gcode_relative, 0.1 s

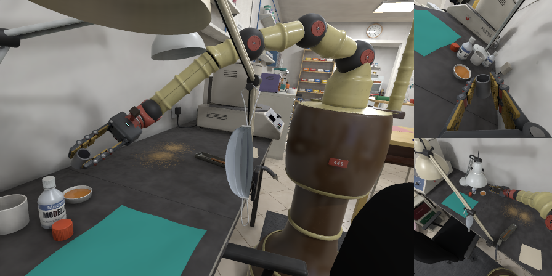R 684 -684 76, 93 -11 -34, 15 -75 64, 36. Camera 1088 -185 313, -90 -34 -28, -37 93 8

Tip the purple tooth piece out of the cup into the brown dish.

G91 G1 X4.7 Y1.6 Z0.1 A-3.5 B1.4 C1.4 S25.6
